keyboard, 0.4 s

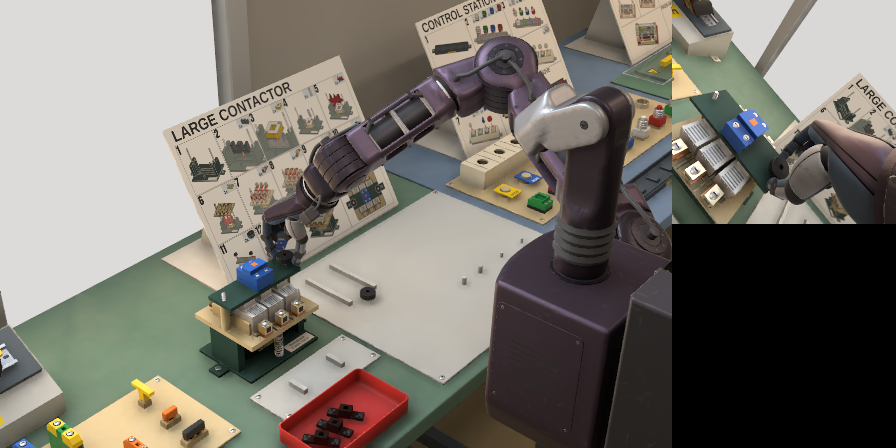R -83 848 1299, 1 100 0, -85 1 52, 14, tips 12 21 104, 13 58 105, 5 37 53, -8 34 47, -18 34 43. Base. Camera 979, 0 52 85, 100 1 0

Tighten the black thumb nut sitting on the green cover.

> a1 r1 s1 q39 z2 thumb 1 -1 0 middle 0 -1 6 ring 0 0 4 little 1 -1 2
